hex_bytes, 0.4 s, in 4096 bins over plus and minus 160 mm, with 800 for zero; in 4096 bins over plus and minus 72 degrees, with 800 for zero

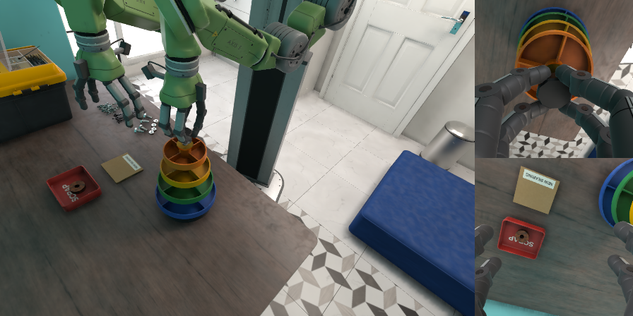R -257 377 515, 0 100 0, 92 0 -38, 113, tips 19 -65 146, 18 65 147, -18 65 146, -18 -65 147. L -75 372 449, 0 100 1, 44 -1 90, 3, tips 20 9 144, 18 -11 145, -18 -11 145, -18 12 145. Base. Camera 632, 9 69 71, 99 -12 0

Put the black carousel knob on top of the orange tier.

8058057FC8008008001918008008008008008008008008008008008007FF80B869800800800FFF800800800800800800800800800800800800800800800
